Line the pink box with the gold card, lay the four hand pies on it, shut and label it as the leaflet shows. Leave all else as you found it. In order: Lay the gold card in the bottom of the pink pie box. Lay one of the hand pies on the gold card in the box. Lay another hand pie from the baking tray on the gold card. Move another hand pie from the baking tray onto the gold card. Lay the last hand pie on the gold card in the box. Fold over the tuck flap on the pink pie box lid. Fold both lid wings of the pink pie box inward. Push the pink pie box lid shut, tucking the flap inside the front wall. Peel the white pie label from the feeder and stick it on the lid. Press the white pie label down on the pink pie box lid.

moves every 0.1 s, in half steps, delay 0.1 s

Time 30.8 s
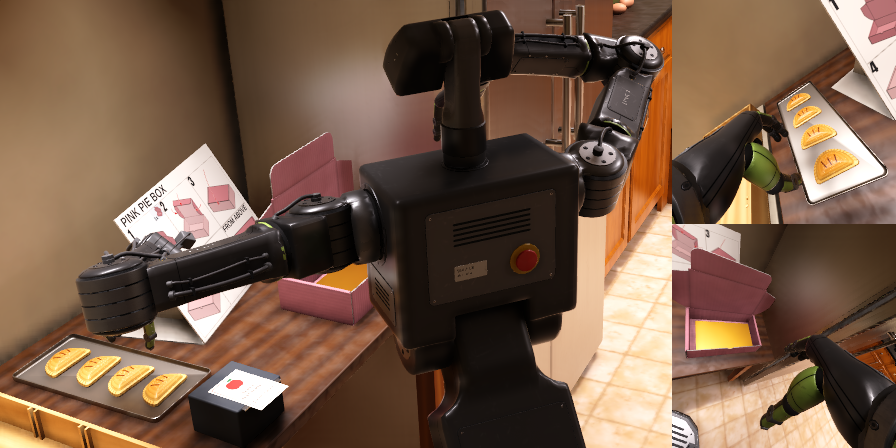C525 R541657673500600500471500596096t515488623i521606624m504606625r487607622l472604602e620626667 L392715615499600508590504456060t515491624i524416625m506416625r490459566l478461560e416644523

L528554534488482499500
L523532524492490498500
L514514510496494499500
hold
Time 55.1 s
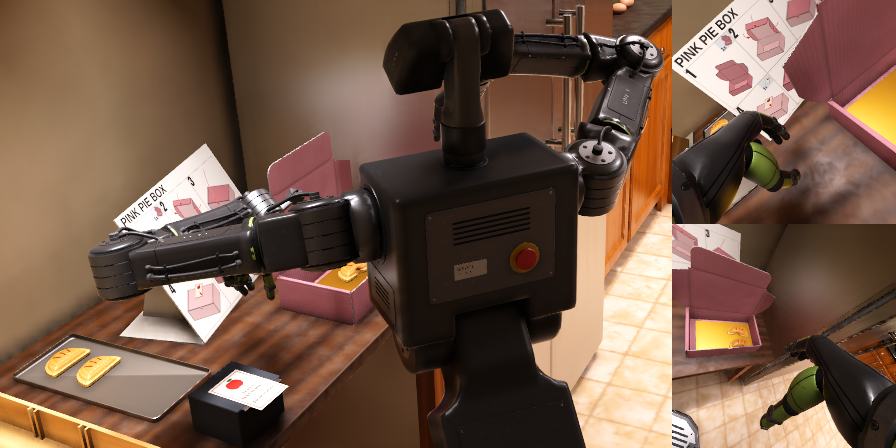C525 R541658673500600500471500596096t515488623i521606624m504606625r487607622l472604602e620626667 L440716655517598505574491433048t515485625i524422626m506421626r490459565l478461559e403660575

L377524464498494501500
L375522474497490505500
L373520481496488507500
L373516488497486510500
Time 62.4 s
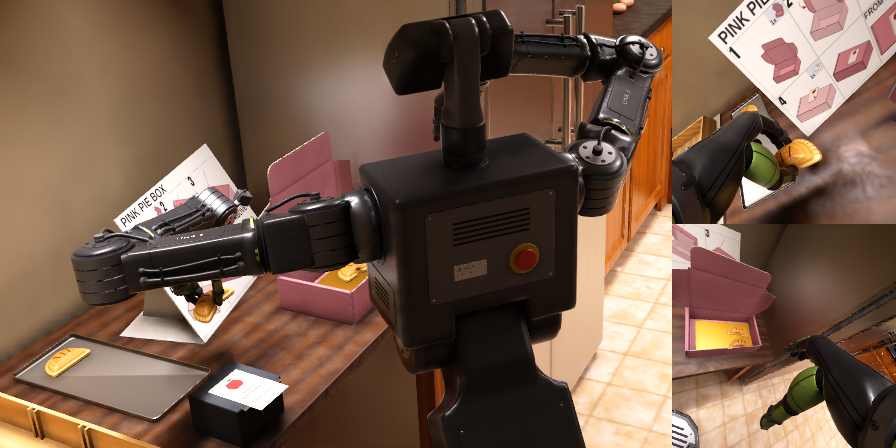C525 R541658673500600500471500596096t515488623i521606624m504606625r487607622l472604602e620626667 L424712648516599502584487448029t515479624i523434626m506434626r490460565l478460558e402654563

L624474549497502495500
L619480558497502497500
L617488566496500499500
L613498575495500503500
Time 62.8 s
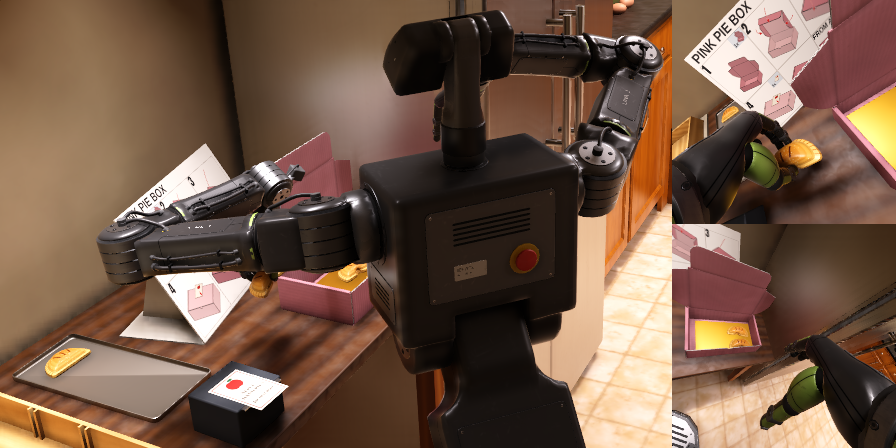C525 R541658673500600500471500596096t515488623i521606624m504606625r487607622l472604602e620626667 L449708660519598500583484447029t515479624i523434626m506434626r490460565l478460558e405659588

L606508583495500503500
L597520589497500505500e588514622
L588530591496500507500e594510607
L578540588496500507500e596512591
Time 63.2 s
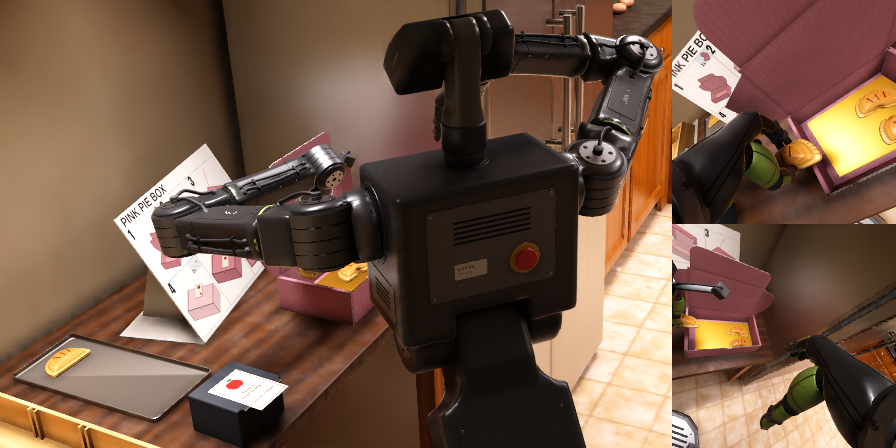C525 R541658673500600500471500596096t515488623i521606624m504606625r487607622l472604602e620626667 L471711678515599496584485448029t515479624i523434626m506434626r490460565l478460558e421663617

L565554583496498507500
L546568562498498506500
L524580529
L507582504
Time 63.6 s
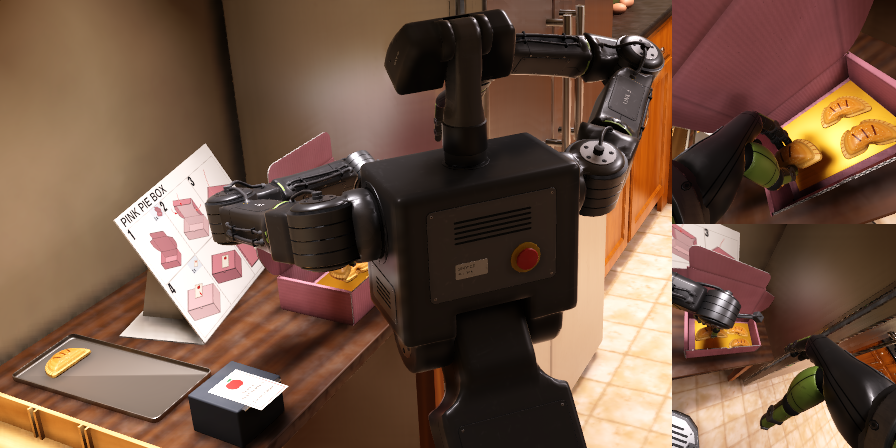C525 R541658674500600500471500596096t515488623i521606624m504606625r487607622l472604602e620626667 L484723694511599493585487450029t515479624i523434626m506434626r490460565l478460558e440668633

L502574494
L500560494
L499544496e509516498
L499526498
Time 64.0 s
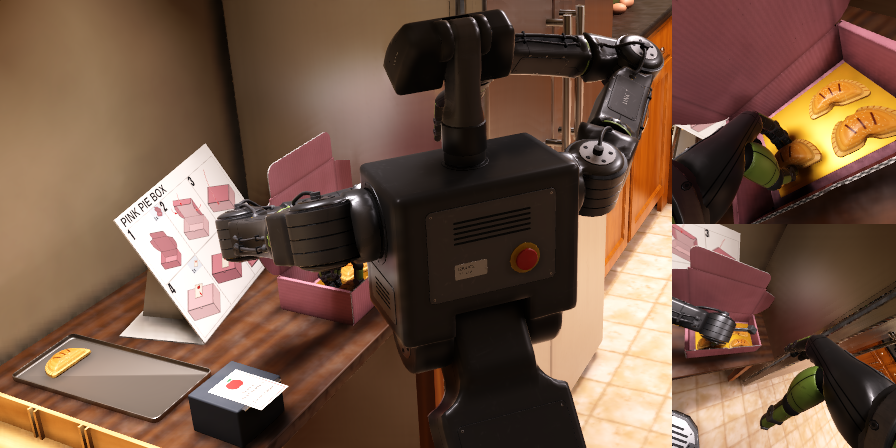C525 R541658673500600500471500596096t515488623i521606624m504606625r487607622l472604602e620626667 L484737694511599493585487450029t515479624i523434626m506434626r490460565l478460558e444676632

L499510498
L499502498
hold
hold
Lt500499500i500499500m500499500
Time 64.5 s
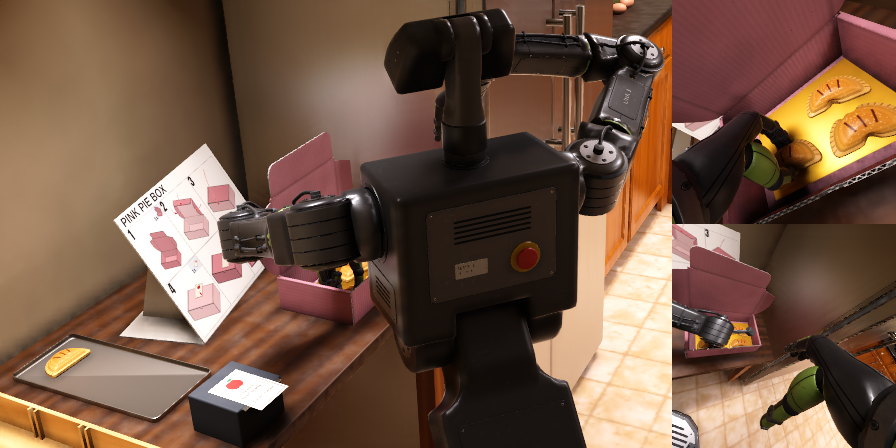C525 R541658673500600500471500596096t515488623i521606624m504606625r487607622l472604602e620626667 L484740694511599494585488449029t515479624i523435625m506434625r490460565l478460558e444677632

L499500498t500502500i501494500m500495500
Lt500505500i501489500m500489500r500500501l500501501
Lt500506500i500487500m500489500
Li500487500m500489500
Lt500502500i500489500m500492500
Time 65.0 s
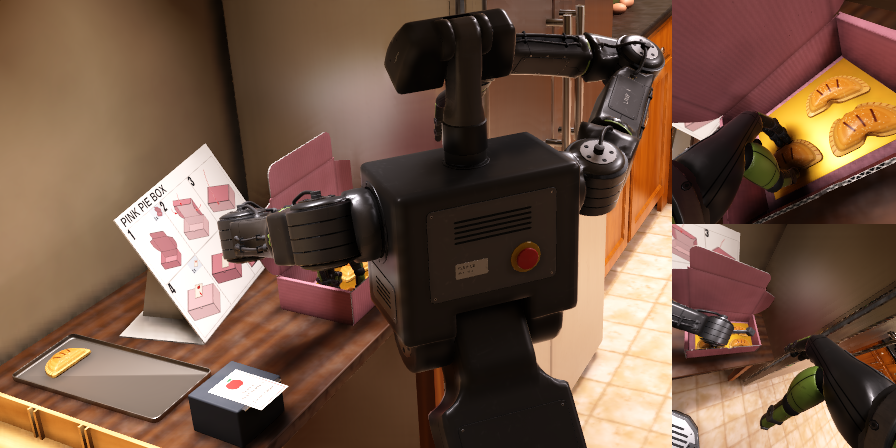C525 R541658673500600500471500596096t515488623i521606624m504606625r487607622l472604602e620626667 L484740694511599494585488449040t515483624i524429625m506427625r490460566l478461559e444677632

Li500491500m500494500
Li500493501
L496502499
Li501495501m500498501
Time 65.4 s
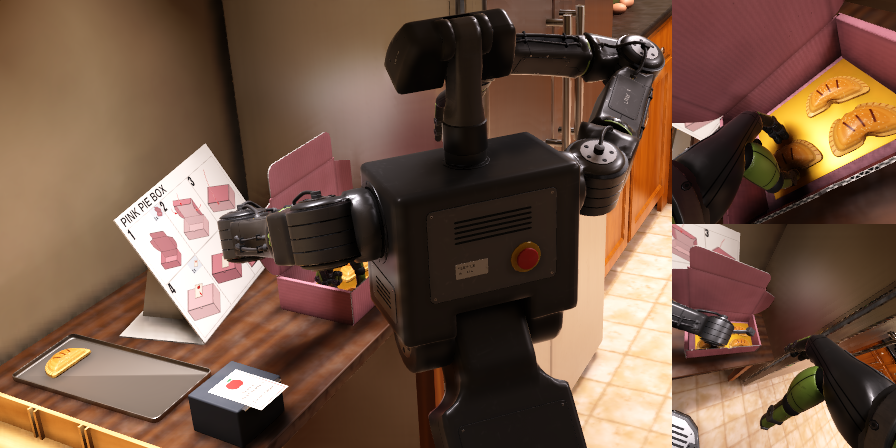C525 R541658673500600500471500596096t515488623i521606624m504606625r487607622l472604602e620626667 L484740694511599494585488449049t515485624i523421625m506420625r490460566l478461559e444677632

L494502498
L494502498m500501501
L494502498
L494502498m500501500
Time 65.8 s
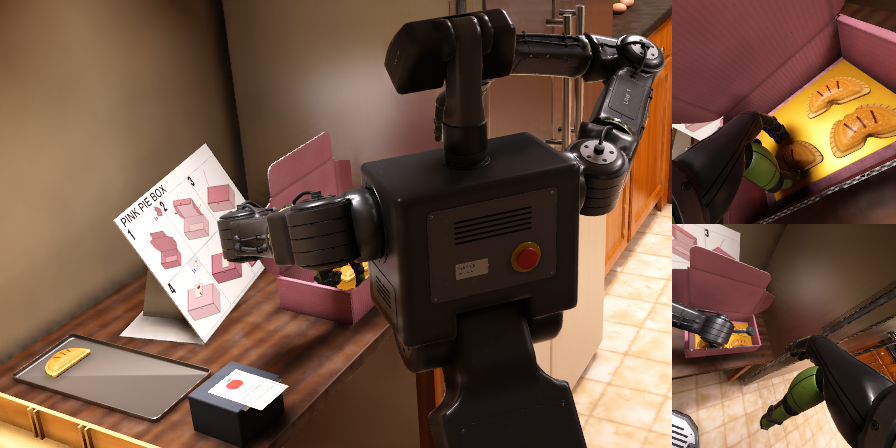C525 R541658673500600500471500596096t515488623i521606624m504606625r487607622l472604602e620626667 L484740694511599494585488449050t515485624i524421625m506420625r490460566l478461559e444677632

L494492498
L497476497i501496500
L499452498500500500500i500501500m500501500
L498428499i500504500
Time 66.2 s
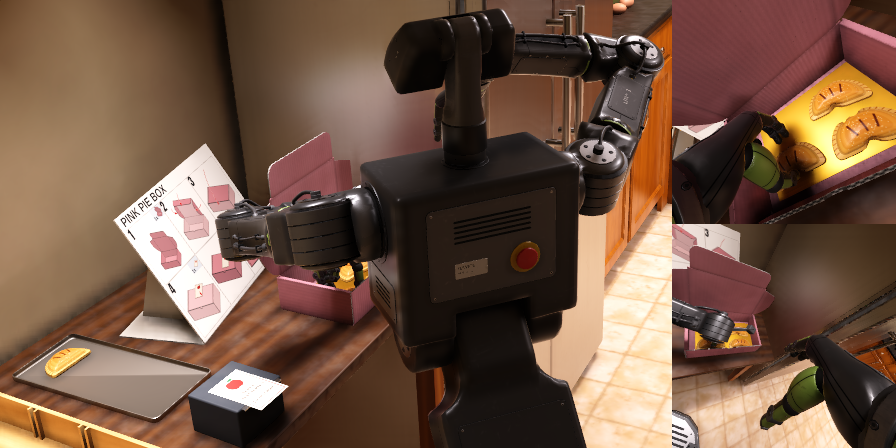C525 R541658674500600500471500596096t515488623i521606624m504606625r487607622l472604602e620626667 L484737694511599494585488449051t515485624i524417625m506421625r490460566l478461559e444676632

L492412490500502500500i499504500
L480404472499504496500e457452489
L462414447498508493500
L441440418498510491500i500501500
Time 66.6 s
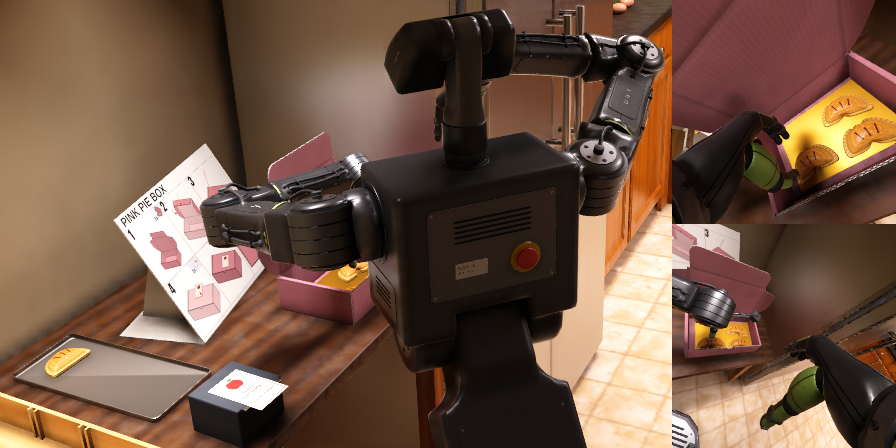C525 R541658674500600500471500596096t515488623i521606624m504606625r487607622l472604602e620626667 L481719691512599494584486448049t515485624i524421625m506421625r490460566l478461559e438668632

L424466404499512489500
L412480403500510492500
L406488409499508496500e414480387
L400496416499508496500
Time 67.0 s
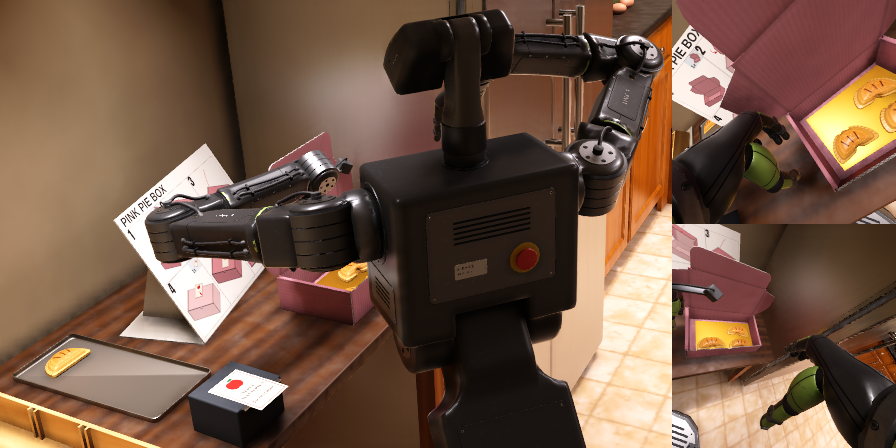C525 R541658673500600500471500596096t515488623i521606624m504606625r487607622l472604602e620626667 L464712671517598493579482441048t515485624i524422625m506421625r490460566l478461559e418664614

L395502425501506498500
L389506434501502502500
L384508445
L382512455501500504500
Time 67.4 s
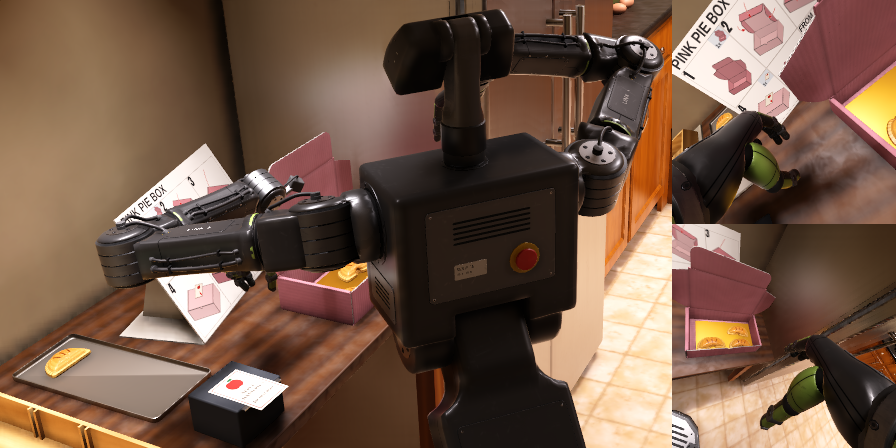C525 R541658673500600500471500596096t515488623i521606624m504606625r487607622l472604602e620626667 L441713656518598493577482439048t515485624i524422626m506421625r490460566l478461559e405660587

L381514465503500505500
L379516473504498507500
L377516479502496507500
L375516486502496507500
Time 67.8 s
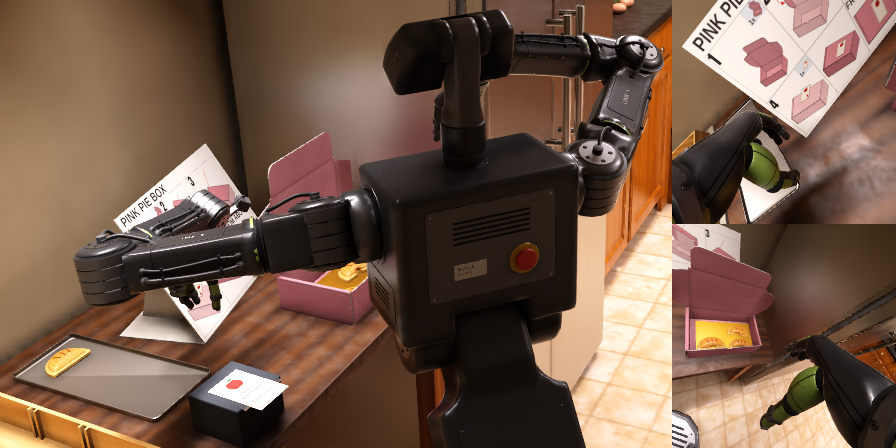C525 R541658673500600500471500596096t515488623i521606624m504606625r487607622l472604602e620626667 L415717649514599494578485439048t515485624i524422626m506421625r490460566l478461559e402656566

L376516493504496507500
L377516495504496509500
L378514499504496509500
L379514506504494509500
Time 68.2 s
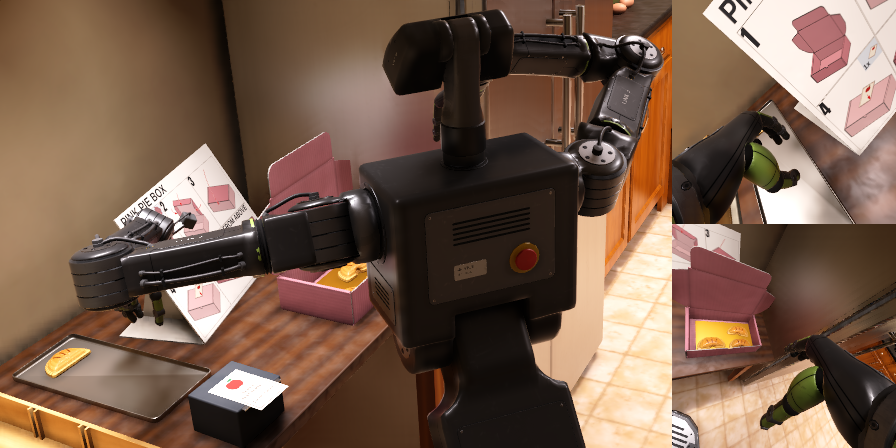C525 R541658673500600500471500596096t515488623i521606624m504606625r487607622l472604602e620626667 L387721648510599497580490441048t515485624i524422626m506421625r490460566l478461559e402654559

L378516510504494509500e496504530
L379514514502494509500e499510543
L384510516504494509500e499518551
L401514516502494507500
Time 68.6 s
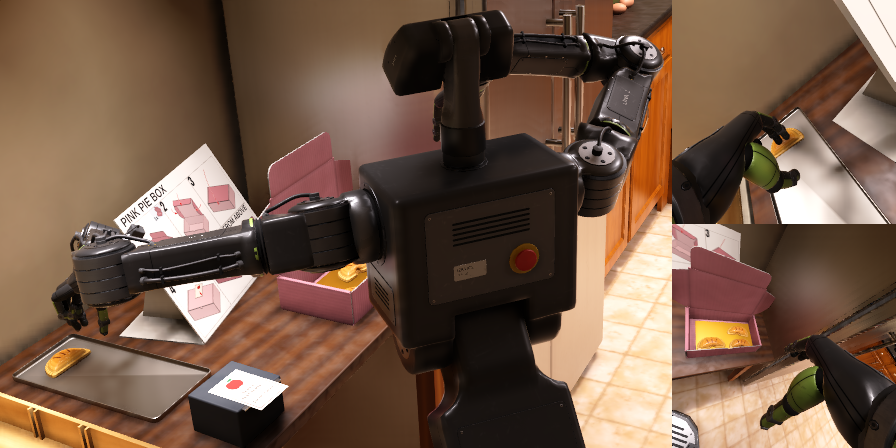C525 R541658673500600500471500596096t515488623i521606624m504606625r487607622l472604602e620626667 L363724650505600498582495444048t515485624i524422626m506421625r490460566l478461559e402656565

L420508514502496507500
L448504511502498507500
L471502507501498504500
hold
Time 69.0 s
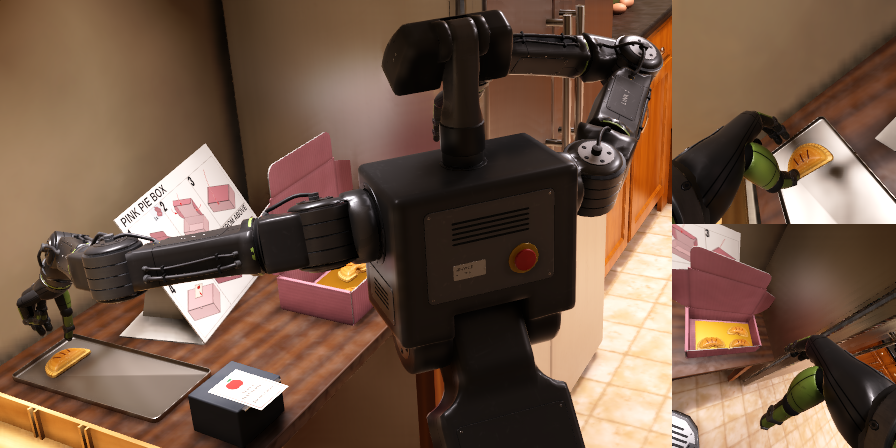C525 R541658673500600500471500596096t515488623i521606624m504606625r487607622l472604602e620626667 L344727653500600500584499446048t515485624i524422626m506421625r490460566l478461559e403660574

L501496502
hold
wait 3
L504498501
hold
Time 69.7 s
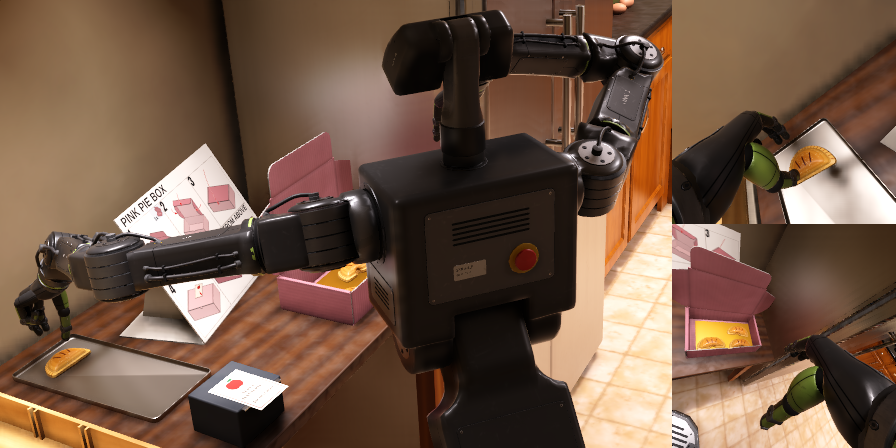C525 R541658673500600500471500596096t515488623i521606624m504606625r487607622l472604602e620626667 L343727653500600500584500446048t515485624i524422626m506421625r490460566l478461559e403660576

hold
hold
L504510499t500508500i500492500m500492500
L506524500501498502500
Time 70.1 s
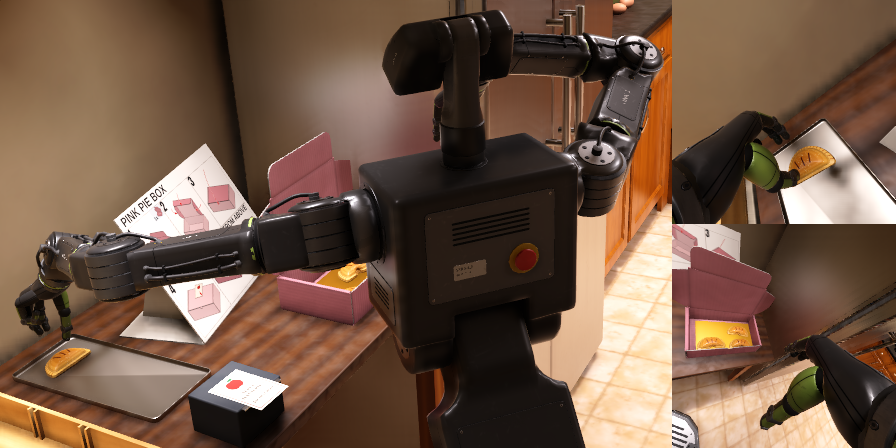C525 R541658673500600500471500596096t515488623i521606624m504606625r487607622l472604602e620626667 L344727654500600500584500446048t515485624i524422626m506421625r490460566l478461559e403660576

L508538502
L508546502
L506546502501500502500
L502540499
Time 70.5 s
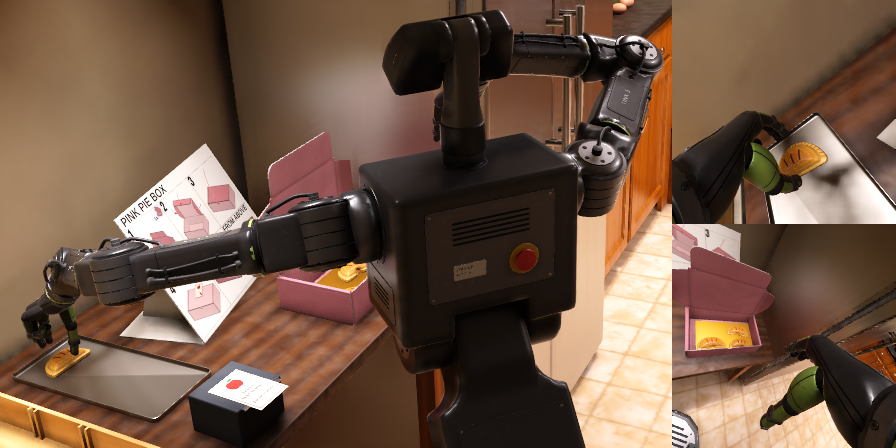C525 R541658673500600500471500596096t515488623i521606624m504606625r487607622l472604602e620626667 L344736654499600500585501447064t515493624i524414626m506414625r490460566l478461559e404663578

L504528499
L503518497
L503508497
hold
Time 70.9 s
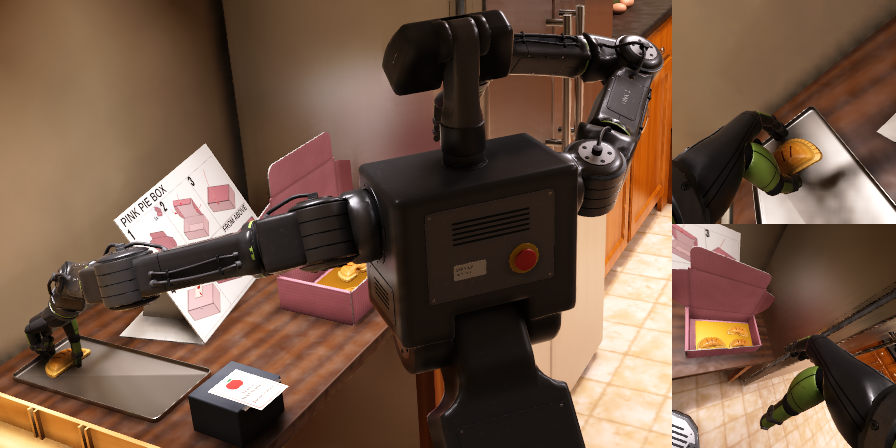C525 R541658673500600500471500596096t515488623i521606624m504606625r487607622l472604602e620626667 L344742655498600501585502447064t515493624i524414626m506414625r490460566l478461559e405666580

hold
hold
L502502499t500487500i500511500m500512500
L502498499
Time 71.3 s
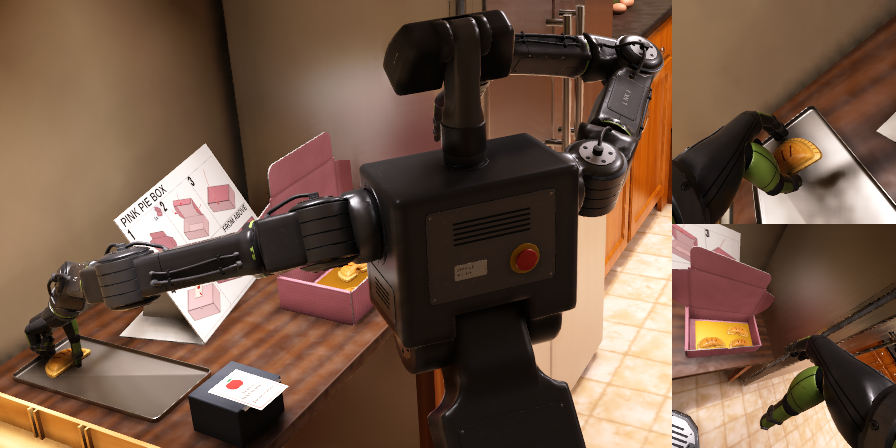C525 R541658673500600500471500596096t515488623i521606624m504606625r487607622l472604602e620626667 L344742654499600501585502447063t515492624i524414626m506414625r490460566l478461559e405667580

Li500511500m500512500
Lt501490500
Lt500497500i500506500m500505500
Lt500497500
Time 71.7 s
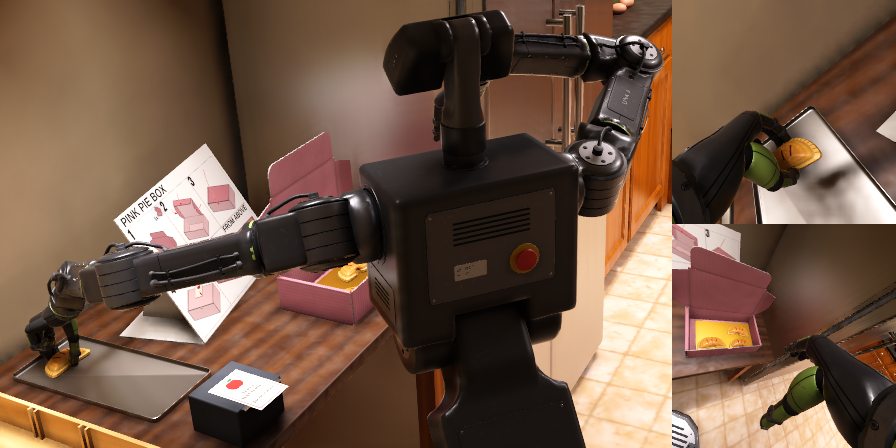C525 R541658673500600500471500596096t515488623i521606624m504606625r487607622l472604602e620626667 L345741654499600501585502447041t515483625i524426626m506427626r490460566l478461559e405667580

Lt500495500
hold
Lt501496499i500503499m500502499
Lt501493499i500505499m500504499r500500498l501499498
Lr500500497
Ll501500497
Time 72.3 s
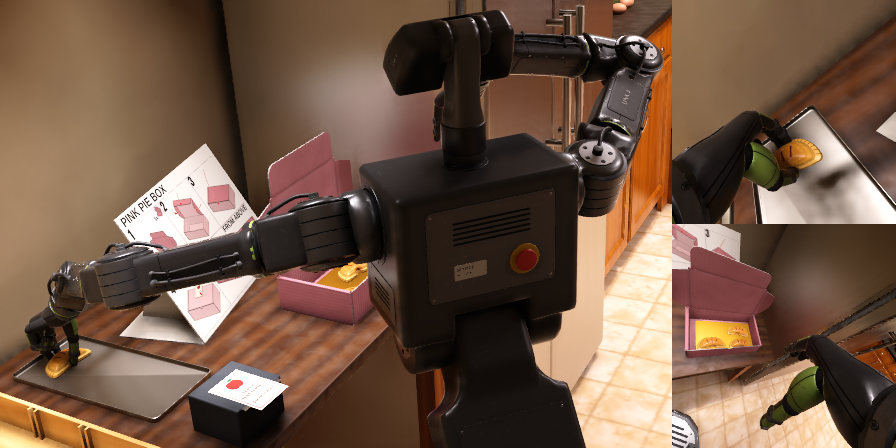C525 R541658673500600500471500596096t515488623i521606624m504606625r487607622l472604602e620626667 L345742654499600501585502447035t515481624i524432625m506431625r490460565l479461558e405667580

Lr500500497l500500498
L502498499t500494499m500502500r500500497l500500498
L502486499l500499498
L501468498r500499498
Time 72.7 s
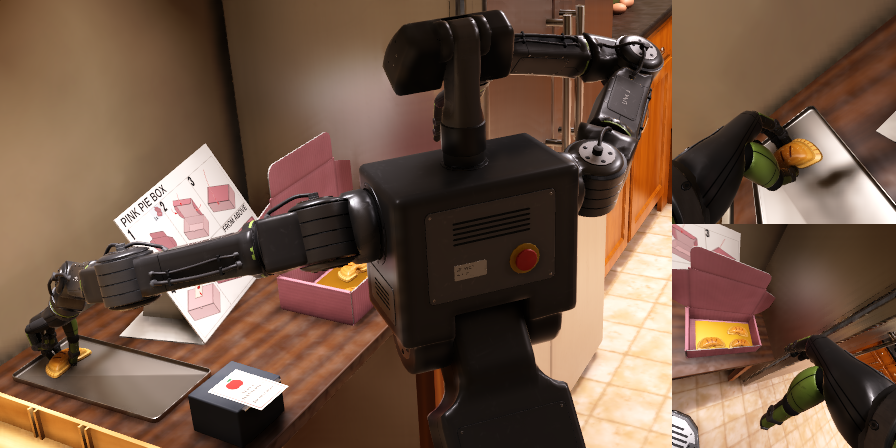C525 R541658673500600500471500596096t515488623i521606624m504606625r487607622l472604602e620626667 L345741654499600501585502447031t515479624i524433625m506432625r490460561l479461556e405666580

L502442501t500497500
L502428499t500498500r500499501l500500501
L504432499t500499500e493472488
L502450499r500500502l500500502e495478495
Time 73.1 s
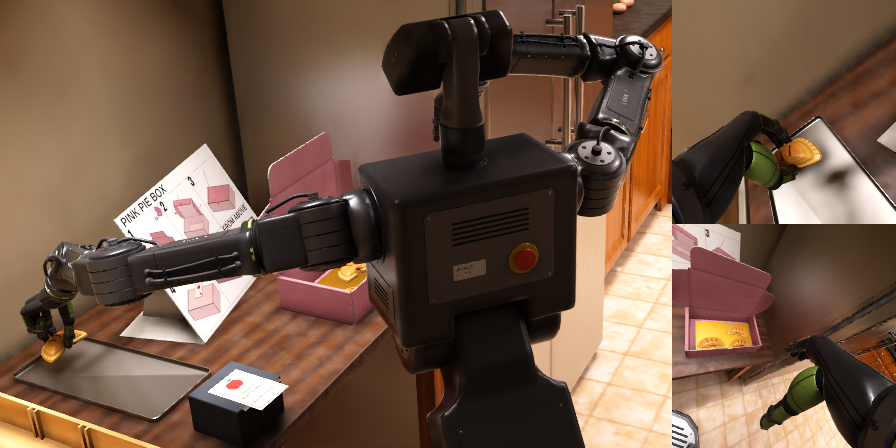C525 R541658673500600500471500596096t515488623i521606624m504606625r487607622l472604602e620626667 L344730654498600501585502447030t515478624i524433625m506432625r490459561l479460555e403662576

L502472501r500501502
Li500501500
Lt500499500l501501501
Lr499500501
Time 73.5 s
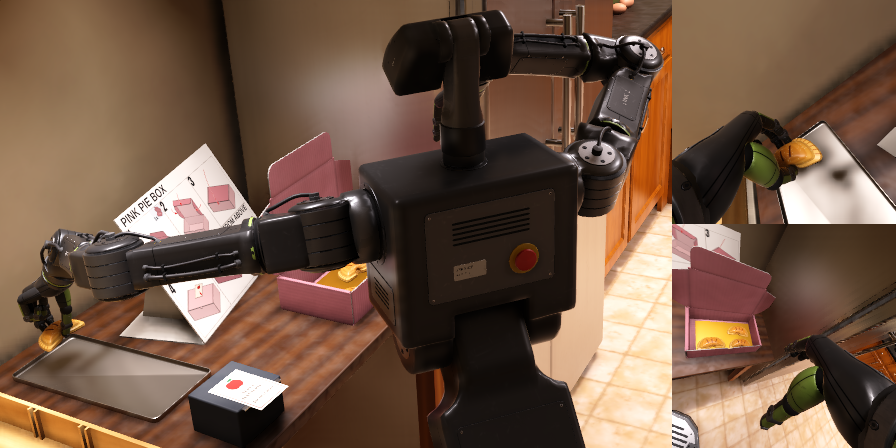C525 R541658673500600500471500596096t515488623i521606624m504606625r487607622l472604602e620626667 L344726654498600501585502447030t515478624i524433625m506432625r491460563l478460557e403659575

L505494497l500501501
L518488488503500497500r500500501l500500501
L534480480505502495500
L560468468508504492500r500500501
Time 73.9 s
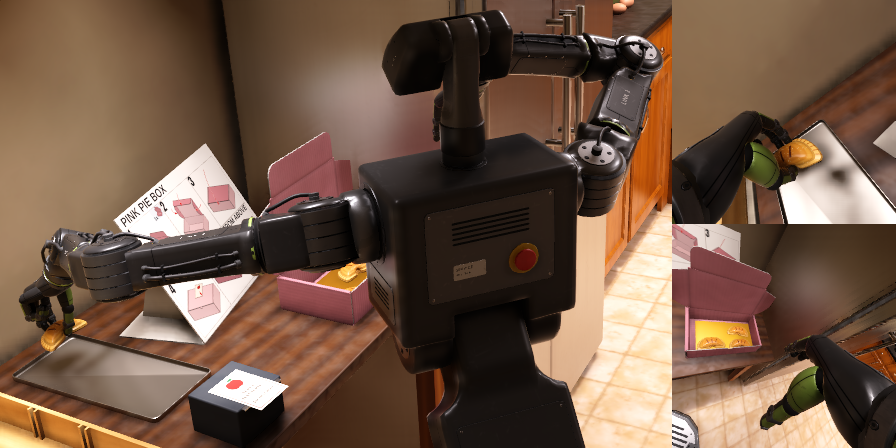C525 R541658673500600500471500596096t515488623i521606624m504606625r487607622l472604602e620626667 L347725653500600502585501447031t515479624i524433625m506433625r490460564l479461558e403659573

L585460460509506488500
L606456457512508487500
L619456463512508487500
L627460473511506488500
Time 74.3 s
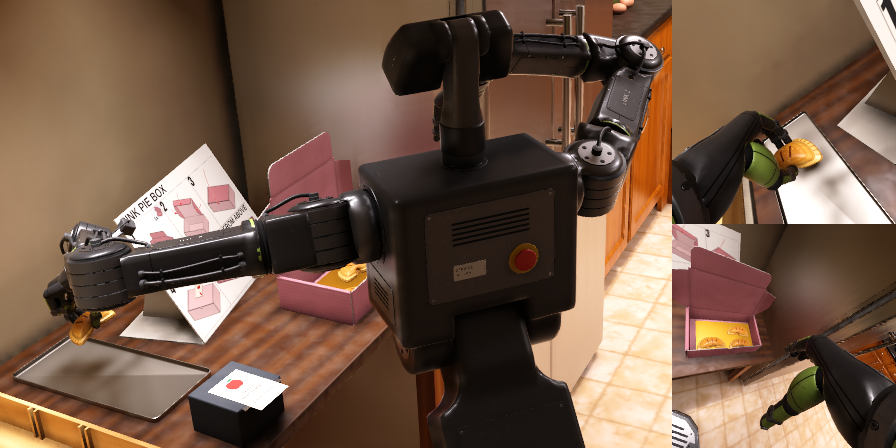C525 R541658673500600500471500596096t515488623i521606624m504606625r487607622l472604602e620626667 L366717645508599510582499443031t515479624i524433625m506433625r490460565l479461558e403653556

L631464482511506490500
L634470493508506492500
L635476504508504494500
L637480515507502496500
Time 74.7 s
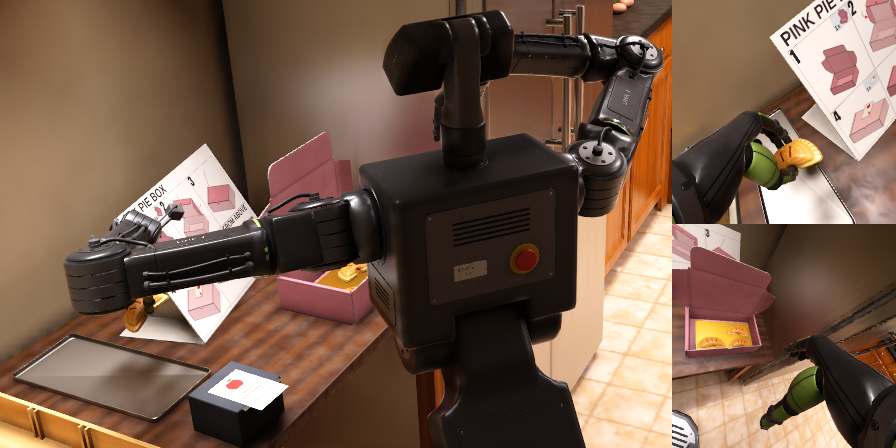C525 R541658673500600500471500596096t515488623i521606624m504606625r487607622l472604602e620626667 L393710643514598517580499440031t515479624i524433625m506433625r490460565l479461558e405648544

L637484523
L632490534504500501500
L630494542503500503500
L627498552501498504500e489544629
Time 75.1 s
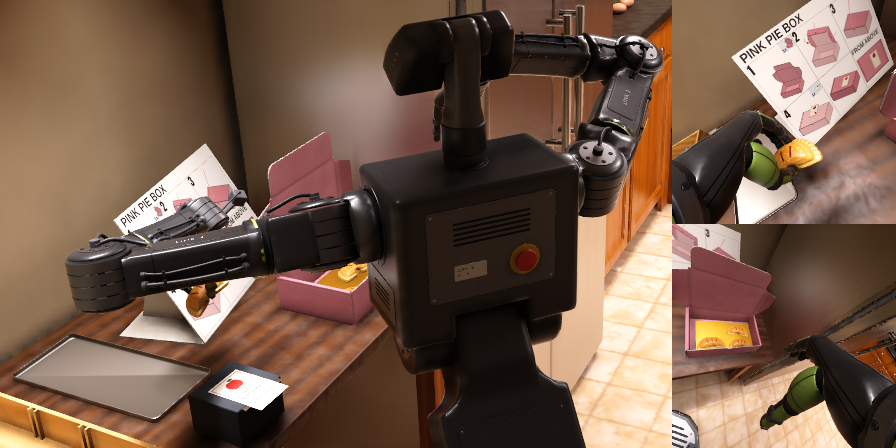C525 R541658673500600500471500596096t515488623i521606624m504606625r487607622l472604602e620626667 L418708647514597520580501440031t515479624i524433625m506433625r490460565l479461558e403651551

L625502561500496506500e501544657
L620506570499496510500
L613514575495496511500
L606516583493494513500
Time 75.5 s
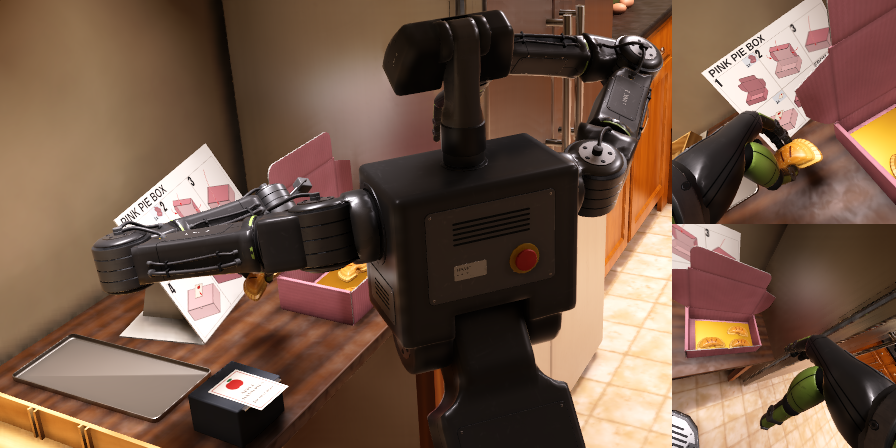C525 R541658673500600500471500596096t515488623i521606624m504606625r487607622l472604602e620626667 L444708660508597521581506442031t515479624i524433625m506433625r490460565l479461558e404661583

L600520592494494515500e589534659
L592524600492494516500e603522644
L581528604492492516500e612516624
L565538600490492516500e613516599
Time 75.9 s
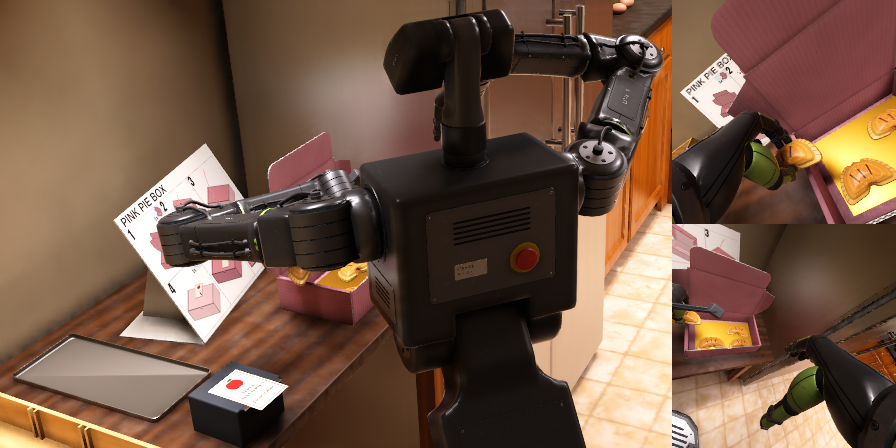C525 R541658673500600500471500596096t515488623i521606624m504606625r487607622l472604602e620626667 L466714683495599515583512446031t515479624i524433625m506433625r490460565l479461558e422668617

L547546591492494516500e603514574
L519564561495496511500e570524539
L498580531e535534509
L485580509e514538493
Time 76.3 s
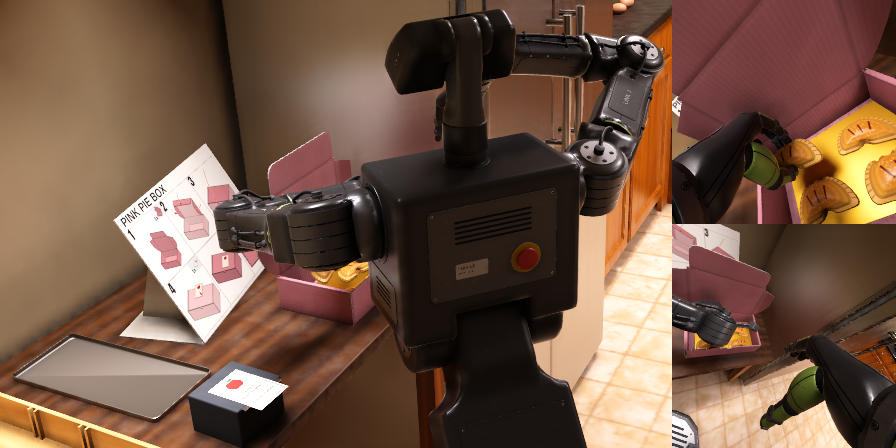C525 R541658674500600500471500596096t515488623i521606624m504606625r487607622l472604602e620626667 L474726700484598508584518449031t515479624i524433625m506433625r490460565l479461558e443672633

L485568502e508532492
L490552499
L496538499
L501520498
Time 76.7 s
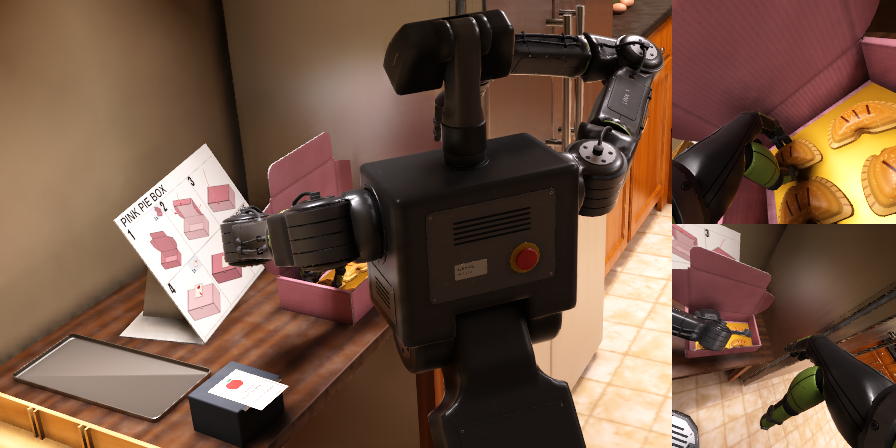C525 R541658673500600500471500596096t515488623i521606624m504606625r487607622l472604602e620626667 L472739701485598509584518449031t515479624i524433625m506433625r490460565l479461558e445679632

hold
hold
hold
Lt501501500i499500500m500499500
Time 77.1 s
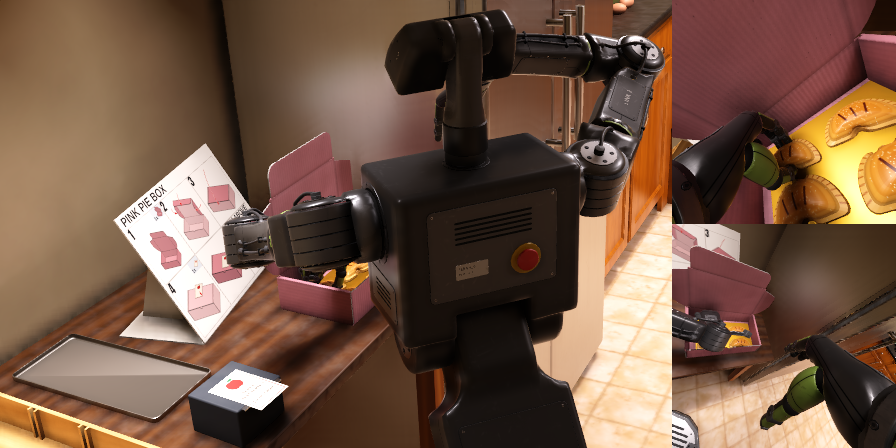C525 R541658673500600500471500596096t515488623i521606624m504606625r487607622l472604602e620626667 L472740701485598509584517449029t514477624i524433625m506433625r490460565l479461558e446680632

Lt502504500i500495500m500495500r500500501l500500501
Lt502506500i500490500m500491500
L499506496t502507501i500490500m500491500r500500501l500500501
Lt502508501
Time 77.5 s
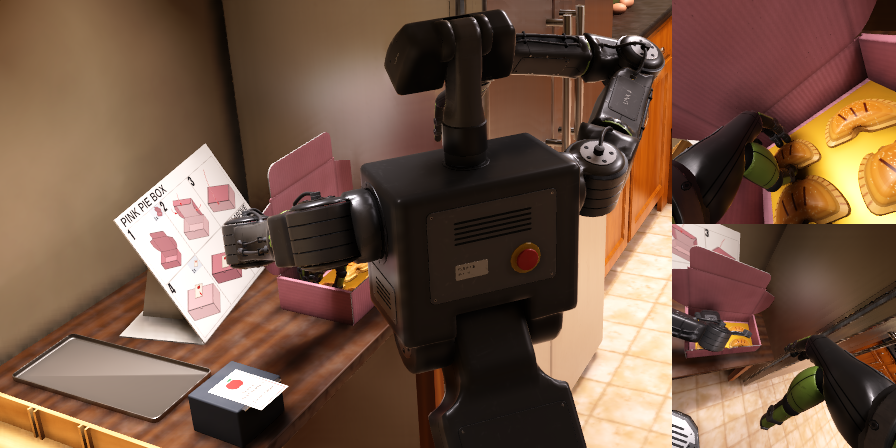C525 R541658673500600500471500596096t515488623i521606624m504606625r487607622l472604602e620626667 L472740701485598509584517449037t514478623i524426625m506426625r490460565l478461559e446680632

Lt502509501m500496500
Lt502511501m500496500
Lt503512501
Lt503513502m500496500
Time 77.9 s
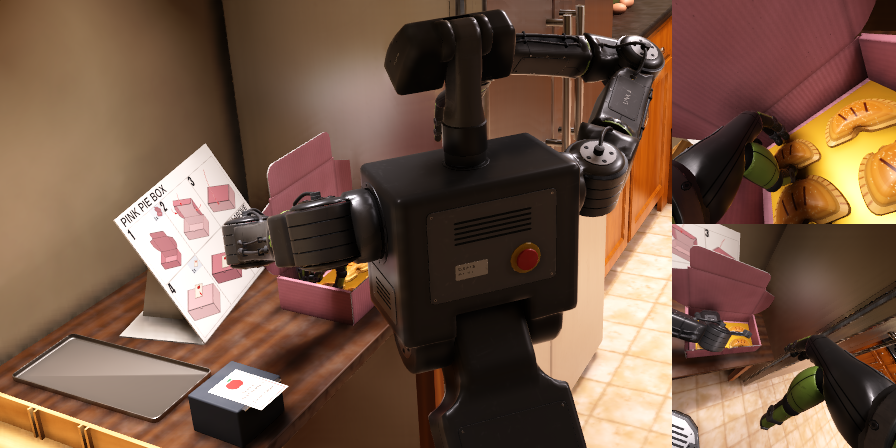C525 R541658673500600500471500596096t515488623i521606624m504606625r487607622l472604602e620626667 L472740701485598510584518449040t514478623i524422625m506424625r490460566l478461559e446680632

Lt503514502m500496500
Lt503514501
Lt503514501m500496500
L500508494t503514501
L502508494t502514501
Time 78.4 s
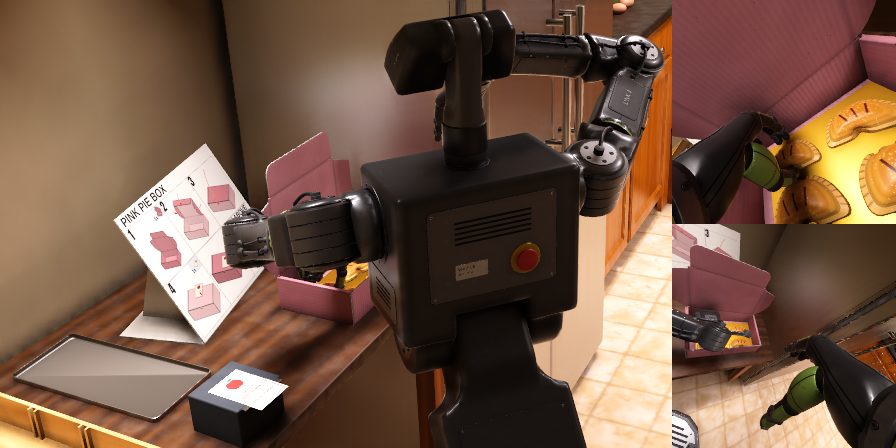C525 R541658673500600500471500596096t515488623i521606624m504606625r487607622l472604602e620626667 L472740701485598510584518449045t515482624i524422625m506422625r490460566l478461559e446680632

L502508494t502514500
L502508494t501513500
L502500494
L502486494
L503462495t499508500m500499500
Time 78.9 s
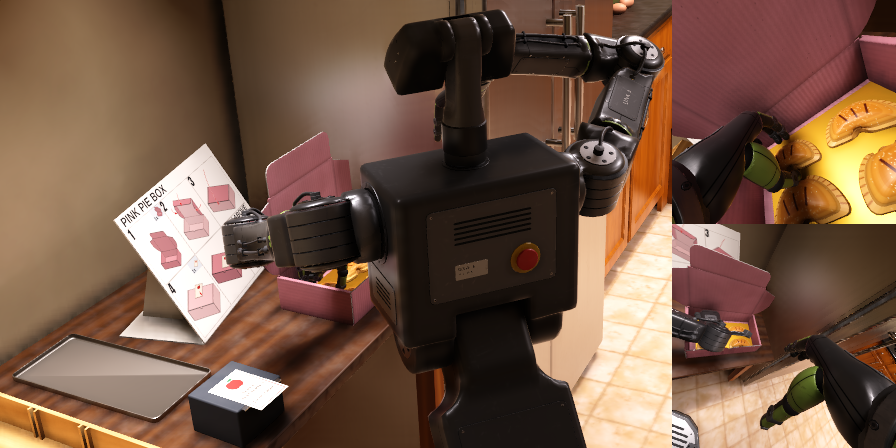C525 R541658673500600500471500596096t515488623i521606624m504606625r487607622l472604602e620626667 L473739701486598509584517449052t517488625i524422625m506420625r490460566l478461559e446680632

L505438495t499496500m500501500
L508420492t498491500m500502500e491458512
L514406487t499490500m500502500
L518400486m500502500
